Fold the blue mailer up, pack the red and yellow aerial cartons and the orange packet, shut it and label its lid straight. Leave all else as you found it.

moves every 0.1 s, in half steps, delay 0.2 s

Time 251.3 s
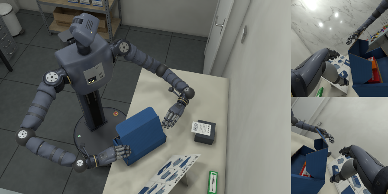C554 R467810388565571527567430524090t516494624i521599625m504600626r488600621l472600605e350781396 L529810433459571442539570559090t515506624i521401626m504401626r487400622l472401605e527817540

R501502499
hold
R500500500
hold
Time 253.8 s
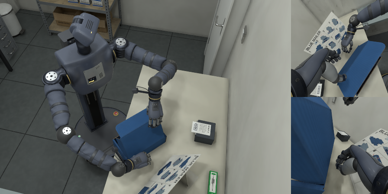C554 R495836392516593533587471539000t516541621i521555623m504558624r488561622l473563609e400779398 L504788426485598512484486598056t515489624i521418625m504418626r487417622l473415609e535776509

R501518521e496500499 L437516489530480493500e463454441
R495512518 L442514489527482493500e464446451
R497504511 L463508494516490496500e475464469
Le492486491
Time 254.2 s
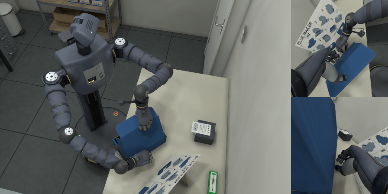C554 R497842397516593533587471539012t515533624i521560625m504560626r488561622l473563609e402781399 L488792424485593533467464587056t515489624i521418625m504418626r487417622l473415609e527769496

L501500501500500500500
hold
hold
hold
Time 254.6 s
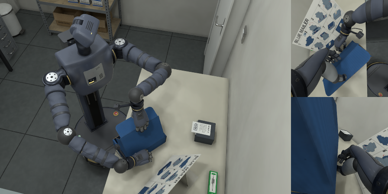C554 R497843398516593533587471539012t515533625i521560625m504560626r488561622l473563609e400781398 L485792424485592537464460584056t515489624i521418625m504418626r487417622l473415609e524764492

R497500500 L497500500
R497500500 L499500501
hold
L499498501501500501500
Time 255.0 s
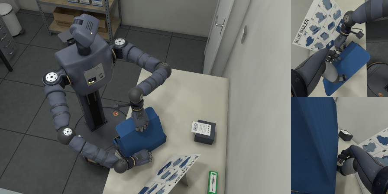C554 R497843398516593533587471539012t515533625i521560625m504560626r488561622l473563609e400781398 L485792424485592537464460584056t515489624i521418625m504418626r487417622l473415609e524764492

hold
hold
L503524497499500499500
L504544499496500499500
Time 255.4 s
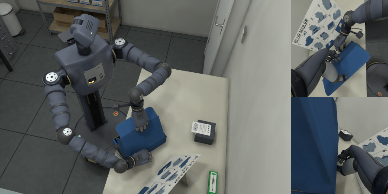C554 R496843398516593533587471539012t515533625i521560625m504560626r488561622l473563609e400781398 L485792424484591537464459584056t515489624i521418625m504418626r487417622l473415609e524764492

L494548511492500497500
L483540528486500494500
L477536536482500493500
L477534536477500491500
